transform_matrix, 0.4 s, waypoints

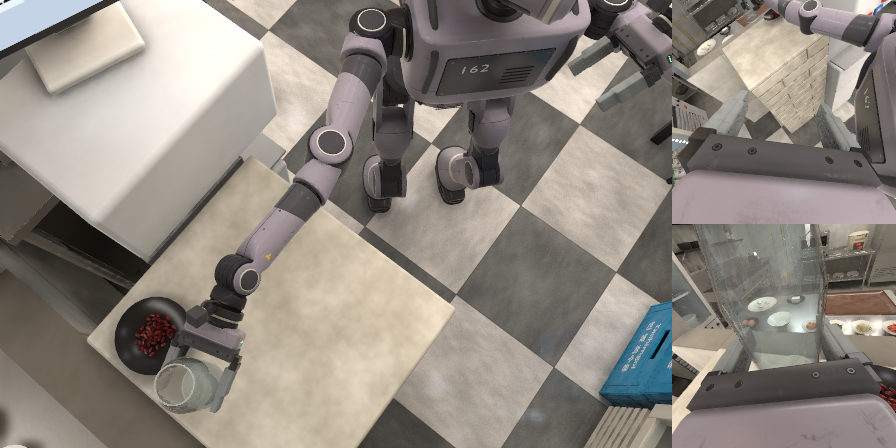R 722 -649 154, 87 -47 -17, -47 -88 1, 86. L 305 78 280, 30 -80 -51, -90 -6 -42, 94. Camera 741 -410 1128, -28 3 -96, 12 99 0
right matrix: 0.149 -0.475 0.867 0.722 -0.072 -0.880 -0.469 -0.649 0.986 0.008 -0.165 0.154; gripper: 0.086
left matrix: -0.309 -0.903 0.297 0.305 -0.590 -0.063 -0.805 0.078 0.746 -0.424 -0.514 0.280; gripper: 0.094

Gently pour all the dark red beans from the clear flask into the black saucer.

right matrix: 0.146 -0.475 0.868 0.721 -0.073 -0.880 -0.469 -0.649 0.987 0.005 -0.163 0.154; gripper: 0.076
left matrix: -0.309 -0.903 0.298 0.305 -0.590 -0.063 -0.805 0.078 0.746 -0.424 -0.514 0.280
